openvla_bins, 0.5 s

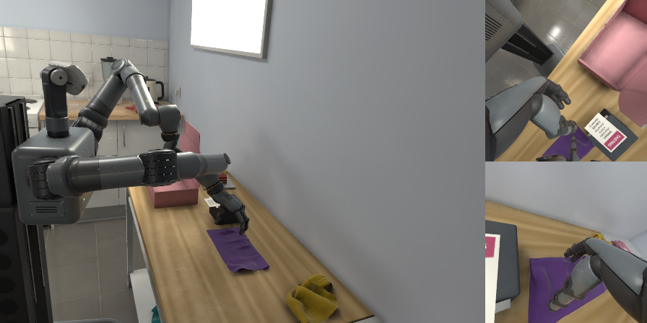R -43 231 1268, -7 94 32, 94 17 -30, 90, tips 16 -7 124, 28 100 125, 6 100 124, -17 100 121. L -225 35 1301, 61 70 37, 78 -63 -8, 36, tips 17 -21 124, 26 -73 125, 6 -73 125, -15 -73 121. Base. Camera 1478, 9 -94 -32

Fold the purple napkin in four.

128 133 113 123 188 149 238 128 128 128 128 128 128 128 128 128 128 128 128 128 128 128 128 128 128 95 128 128 128 128 128 128 128 128 128 128 128 128 128 128 128
